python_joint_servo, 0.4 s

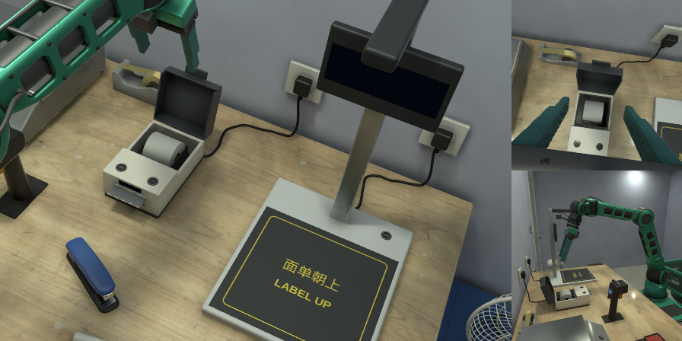R joints -19 20 -29 69 -35 67 -152, 943 -19 291, 36 0 -93, 0 -100 0, 90. Camera 106 -470 1007, 66 20 -72, 40 -91 12
arm.servo_j([-0.326, 0.358, -0.514, 1.204, -0.606, 1.170, -2.658])
arm.gripper.move(0.090)

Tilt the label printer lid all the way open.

arm.servo_j([-0.324, 0.359, -0.512, 1.202, -0.607, 1.175, -2.657])
